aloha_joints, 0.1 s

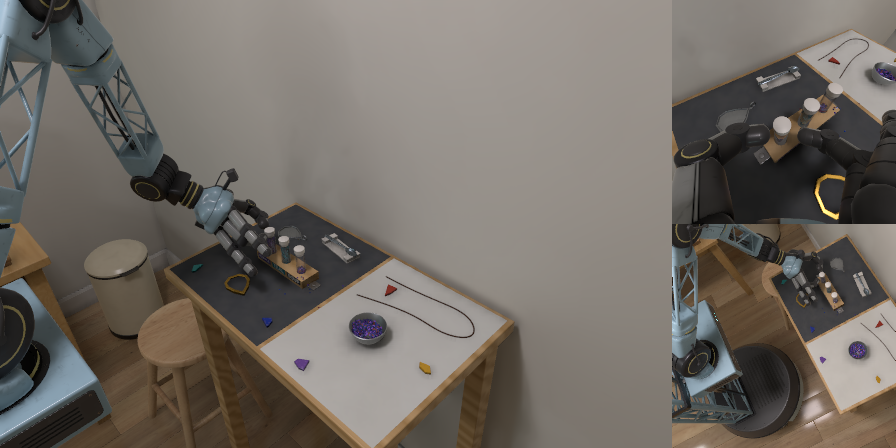R joints -27 32 4 129 -94 51 -115, 649 104 81, 60 -52 -60, -64 -77 2, 33, tips 0 -29 158, 30 124 158, 0 27 160, -30 124 157. Torso joints 481. Base. Camera 93 -757 766, 56 62 -55, 72 -70 -5
[-0.470, 0.560, 0.071, 2.256, -1.645, 0.892, -2.012, 0.21, 0.000, -0.029, 0.158, 0.030, 0.124, 0.158, 0.000, 0.027, 0.160, -0.030, 0.124, 0.157, 0.481, 0.000, 0.000, 0.000]

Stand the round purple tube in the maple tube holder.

[-0.470, 0.500, 0.093, 2.251, -1.508, 0.892, -2.061, 0.19, 0.000, -0.028, 0.157, 0.030, 0.125, 0.157, 0.000, 0.024, 0.159, -0.030, 0.123, 0.157, 0.481, 0.000, 0.000, 0.000]
